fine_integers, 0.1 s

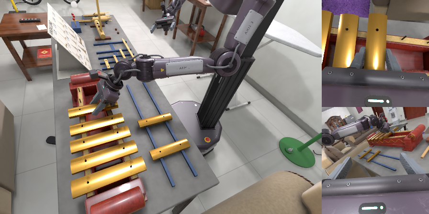R 335 -143 951, 34 94 -7, 88 -34 -33, 110. L 647 354 829, 60 20 -78, 31 -95 0, 44. Base. Camera 485 819 1345, -15 -66 -73, -99 10 11
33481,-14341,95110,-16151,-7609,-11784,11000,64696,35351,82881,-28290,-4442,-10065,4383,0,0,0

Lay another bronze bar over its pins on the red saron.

33451,-14365,95117,-16153,-7614,-11786,11000,64573,35319,82080,-28259,-4446,-10139,3376,-18,-1,-1
